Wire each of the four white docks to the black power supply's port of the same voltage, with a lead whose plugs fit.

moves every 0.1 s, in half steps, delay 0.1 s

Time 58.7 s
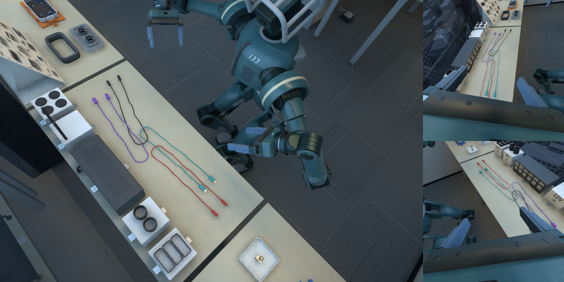C561 R478694456516566426408484465110e490709548 L544680349425556535560535572110e623713333

hold
R500494500 L500494500
R500482500e500482500 L500482500e500482500
R500466500e500466500 L500466500e500466500
R500454500e498456498 L500454500e500454498
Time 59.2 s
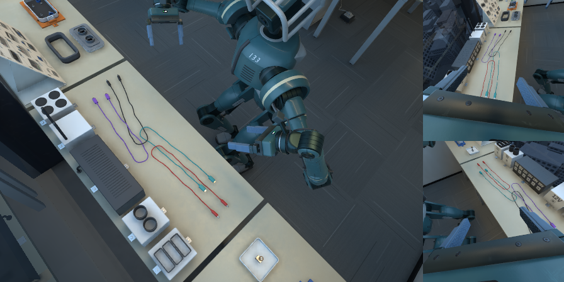C561 R478690456516566426408484465110e489707547 L544677349425556536560535572110e623711333

R500452500e498456496 L500452500e498454498
R500454500e498456498 L500454500e500456498
R500460500e500460500 L500460500e500460500
R500464500e502462502 L500464500e500462502
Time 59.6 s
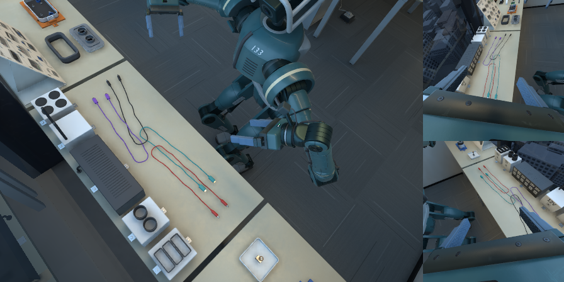C561 R478680456516566426408484465110e489697547 L544666349425556535560535572110e623701332

R500468500e504462504 L500468500e502466504
R500478500e504472506 L500480500e502478504
hold
hold
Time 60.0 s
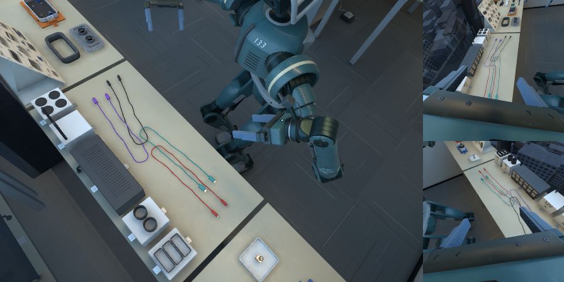C561 R478674456516566426408484465110e490689548 L544661349425557535560535572110e623694333

hold
hold
L500498500
B501501502
B502503510
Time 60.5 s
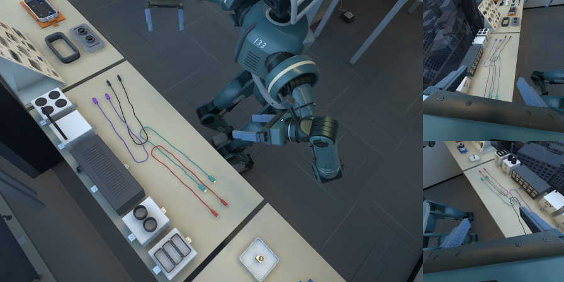C561 R478674456516566426408484465110e490689548 L544661349425556535560535572110e623694333

B505506521
B508510533
B511514544
B513517554
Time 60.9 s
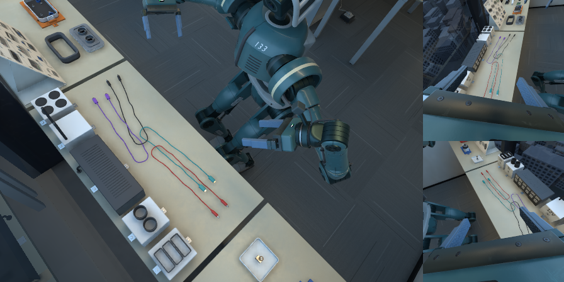C561 R478674444522566428411484458110e483689539 L551661342423557530555535576110e630694332

B514519562
B515521567
B516523572
B517524575
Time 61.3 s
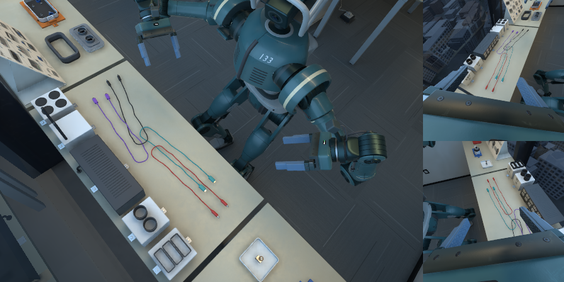C561 R480674413536566433420484442110e468689509 L572661327419556514539535585110e650694332

B518524576
B517523575
B516523572
B515521568
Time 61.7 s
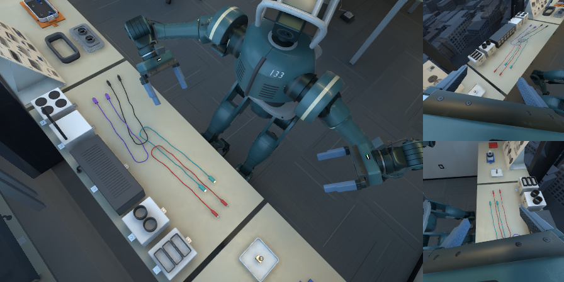C561 R491675377550566444436484425110e457689467 L600661314418556495518535592110e674694338

B514519561
B513516553
B510513543
B508510533
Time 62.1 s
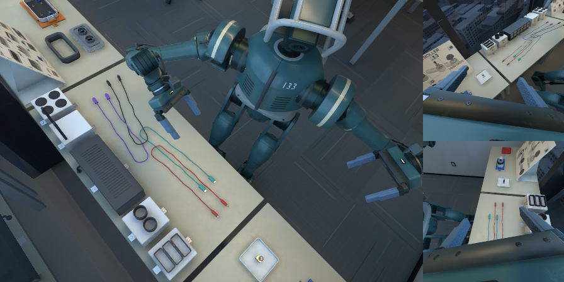C561 R505674352559566453450484415110e455689433 L623661310420556480501535594110e693694347

B505507521
B502503509
hold
hold
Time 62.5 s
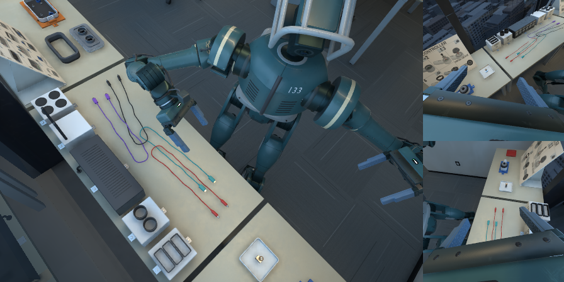C561 R510674344562566457455484412110e456689420 L631661309421556476496535594110e700694351

hold
hold
hold
hold
R486508496506510496460
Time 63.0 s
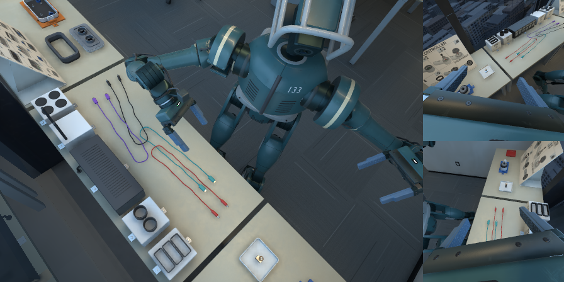C561 R510674345562566456455484412110e456689420 L630661309421556476496535594110e700694351

R472518491514522492460
R454530487522534487460
R440538488526542483460
R434544490530546483460
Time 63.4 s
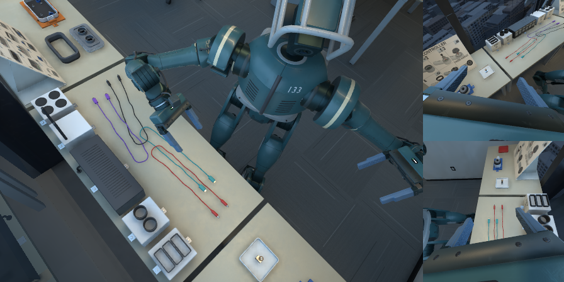C561 R504678343559566454441495419089e456690424 L630661309421556476496535594110e700694351

R432546492530548483460
R430550496530550483460
R430552502530550483465
R430552508530548483500
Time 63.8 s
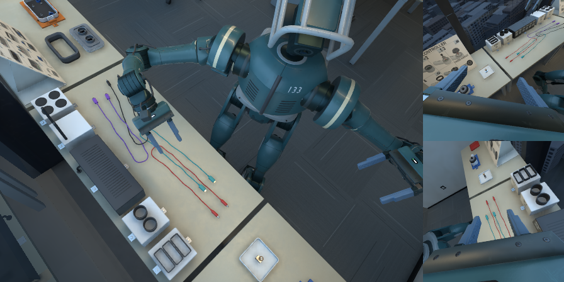C561 R491687342551569449420517443058e455689434 L630661309421556476496535594110e700694351

R430554510530550483500
R432556514530550485500
R430556520528550487500
R431556526528550487500
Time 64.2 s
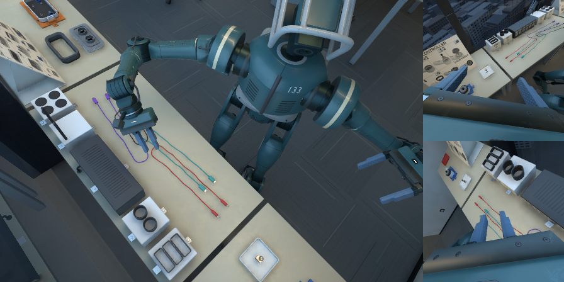C561 R473700344540576448409539488027e455687442 L630661309421556476496535594110e700694351

R433556530528550487500
R433556534528552487500
R433554538528552487500
R433554544528552489500
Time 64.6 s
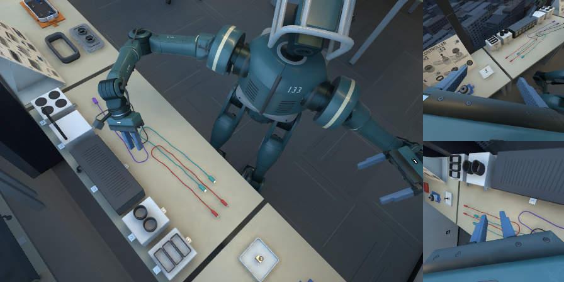C561 R458713351528583451417547531027e456684450 L630661309421556476496535594110e700694351

R435552548528552491500
R437552552526554493500
R437548556526554495500
R438544562526554495500
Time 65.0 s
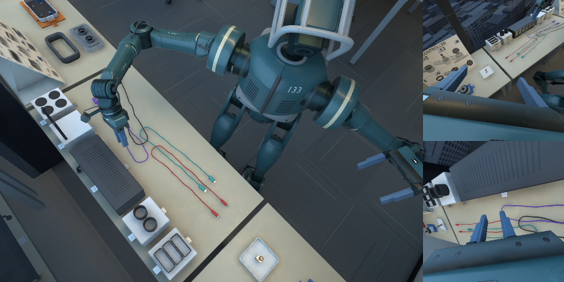C561 R444724361516590460442542570027e457681455 L630661309421556476496535594110e700694351

R440538564524554495500
R442524568524554499500
R444512571524554499500
R444514575524554501500
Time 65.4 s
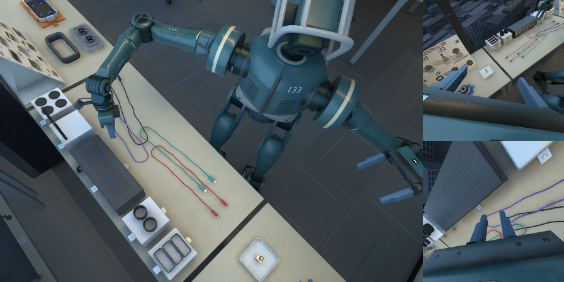C561 R431732376505596472478528593027e458676459 L630661309421556476496535594110e700694351

R444520577524554503500
R446522579522556505500
R448522583522556507500
R450522583522554511500
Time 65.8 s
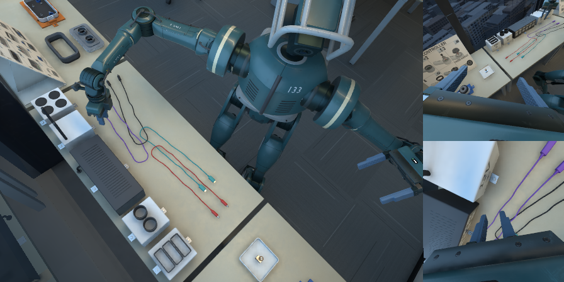C561 R418736393495599490519511598027e459672463 L630661309421556476496535594110e700694351

R452524585522554513500
R454522585520554513500
R456520583518550516500
R464516569516542516500
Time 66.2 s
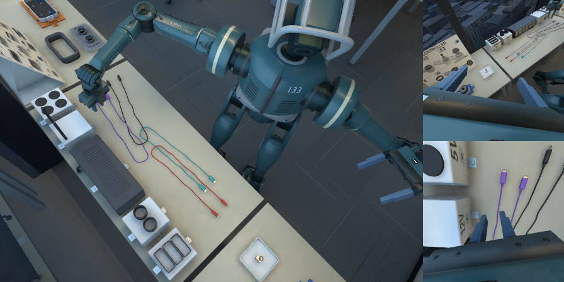C561 R409740409487599507552501585027e459669465 L630661309421556476496535594110e700694351

R473512553512534514500
R481510539508524510500
R489506526506514506500
R494502514504508504500
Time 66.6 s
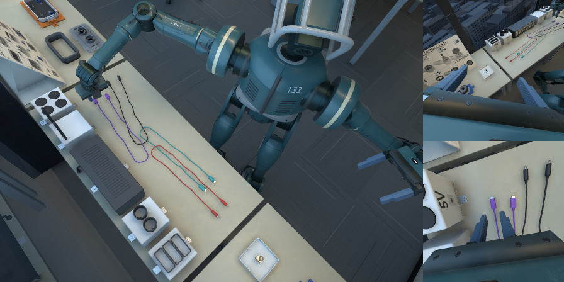C561 R402744424481595523576500564027e460669465 L630661309421556476496535594110e700694351

R496502506
hold
R500500500500500500500
hold
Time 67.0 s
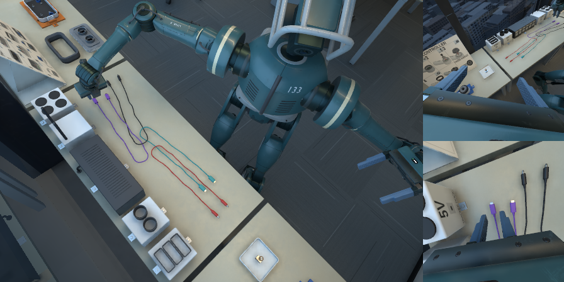C561 R401744426480595526579500561027e460669465 L630661309421556476496535594110e700694351

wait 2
R496524502
R492548504
R490556506
R490546508
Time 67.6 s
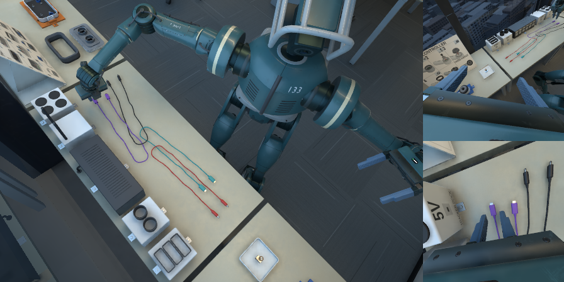C561 R400749427480595526579500562027e459672464 L631661309421556476496535594110e700694351

R494532506
R496520504
R498510502
R498504502
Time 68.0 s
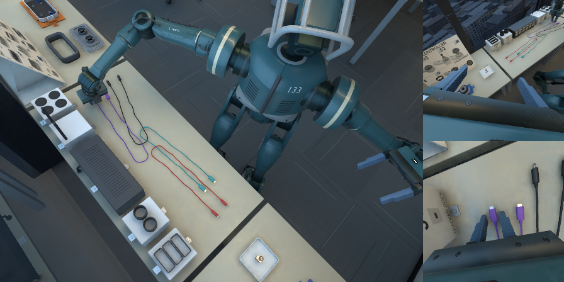C561 R398757428480595526579500562027e459676462 L630661309421556476496535594110e700694351

hold
hold
R500500500500500500472
hold
hold
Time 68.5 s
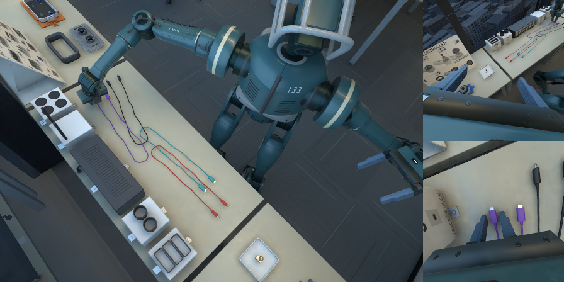C561 R398758429480595526579500562026e459676462 L630661309421556476496535594110e700694351

hold
hold
hold
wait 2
R500468500500494500500
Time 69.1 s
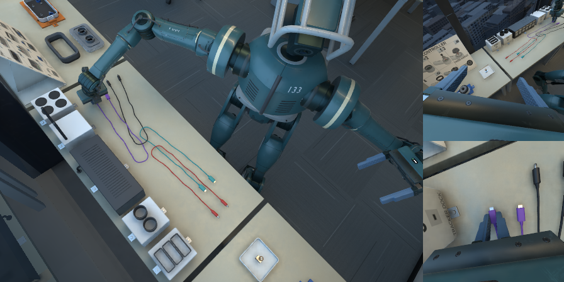C561 R398758429480595526579500562014e459676462 L630661309421556476496535594110e700694351

R504436494500484500500
R525424473500472500500
R551434449500462500500
R570462430500456500500
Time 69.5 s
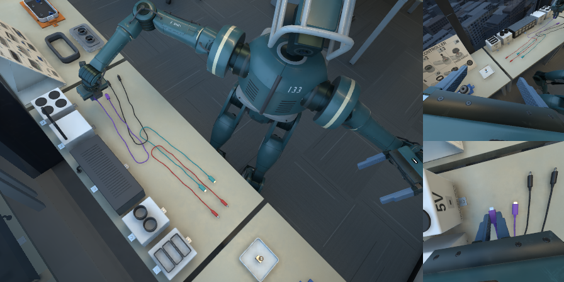C561 R402745424476594522568500573014e460668466 L630661309421556476496535594110e700694351

R584490416500454500500
R590504410500454500500
R590504410500454498500
R590504410498454498500
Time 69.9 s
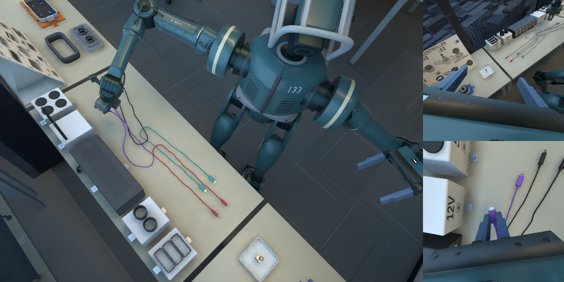C561 R420742406469594513539500592014e460666466 L630661309421557476496535594110e700694351

R590504410498454500500
R590502410500454500500
R590502410500454500500e491570450
R592504410500454500500e492568442
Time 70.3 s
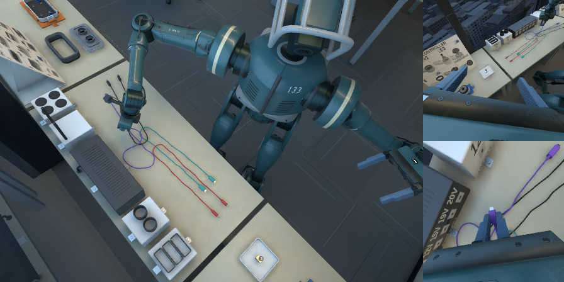C561 R440743386467594502504500600014e458678460 L630661309421556476496535594110e700694351

R592504410500454500500e498572430
R592504410500456498500
R592502410500456498500
R592502410498454500500
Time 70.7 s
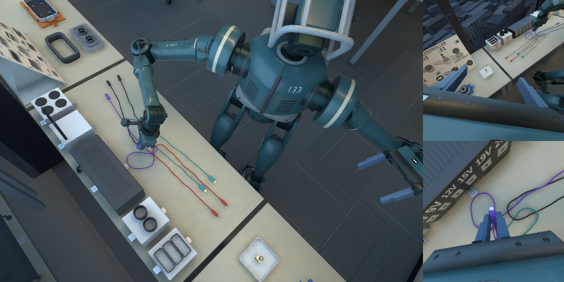C561 R460744365469595491470499595014e457694445 L630661309421556476496535594110e700694351

R588506412498454500500
R564516416500458500500
R536524423500464500500
R502522440498472498500
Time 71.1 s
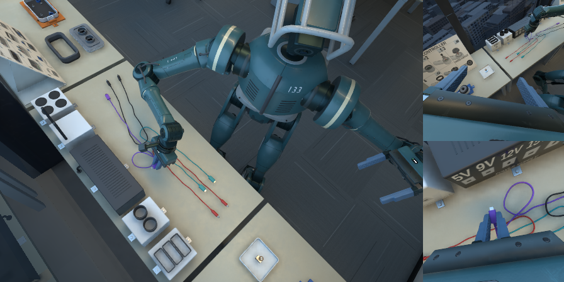C561 R475745348473594482443499582014e461705426 L631661309421556476496535594110e700694351

R477516457498482500500
R471510473500490500500
R480504483
R488500490
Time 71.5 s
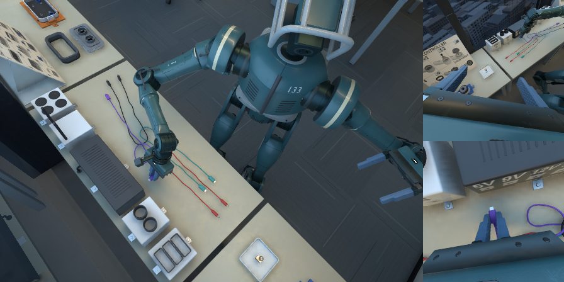C561 R472749337476595478431499572014e463706420 L630661309421556476496535594110e700694351

hold
R498500498
hold
hold
